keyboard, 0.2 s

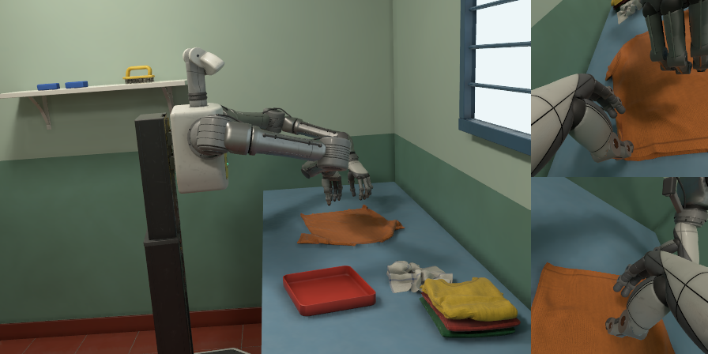R 230 588 2095, 0 100 2, 38 -2 92, 44, tips 14 20 134, 25 80 136, 7 80 135, -12 80 131. L 360 603 2195, -1 100 0, -45 -1 89, 47, tips 14 -20 134, 25 -82 135, 6 -84 135, -11 -82 131. Base. Camera 1482, -2 22 98, 100 7 0

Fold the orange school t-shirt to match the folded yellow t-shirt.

R> d20 r6 s20 e6 x4 thumb 0 1 0 L> d5 r4 w3 q6 x1 thumb 1 -4 0 index 0 2 0 middle 0 -1 0
